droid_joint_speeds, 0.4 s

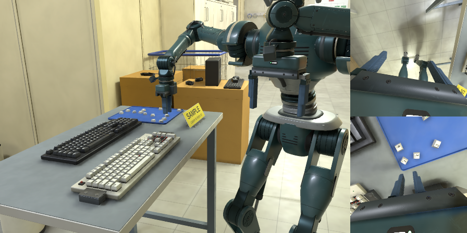R joints 61 112 -84 127 -94 66 90, 234 -467 62, 1 0 -100, -96 -28 -1, 23. L joints 101 38 -88 92 -81 98 -125, 489 170 228, 0 0 -100, 0 -100 0, 110. Torso joints 387. Base. Camera 1171 508 419, -68 -68 -28, -70 72 -3

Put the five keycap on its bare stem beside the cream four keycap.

[0.03, 0.70, -0.52, -0.13, 0.16, -0.43, -0.78, 0.79, 0.00, 0.00, 0.00, 0.00, 0.00, -0.01, 0.00, 0.00, 0.003, 0.000, 0.000, 0.000]
